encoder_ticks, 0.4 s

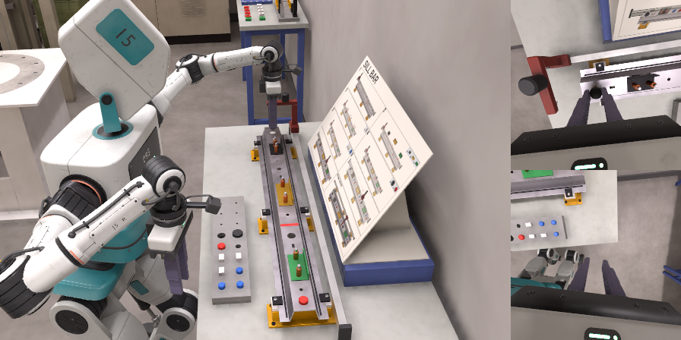R joints 137 72 -104 114 116 -112 45, 338 -349 214, 0 0 -100, 0 -100 0, 31. L joints 118 81 -102 89 -86 106 -159, 397 525 124, 0 0 -100, 23 -97 0, 28. Torso joints 297. Base. Camera 648 -1070 982, -16 82 -55, 98 18 -3
3606,2869,864,3341,3370,772,2556,31,3394,2973,885,3061,1071,3254,244,28,297,0,0,2048

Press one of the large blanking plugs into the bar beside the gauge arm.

3606,2867,864,3340,3370,772,2556,31,3365,2986,875,3076,1066,3216,244,19,297,0,0,2048
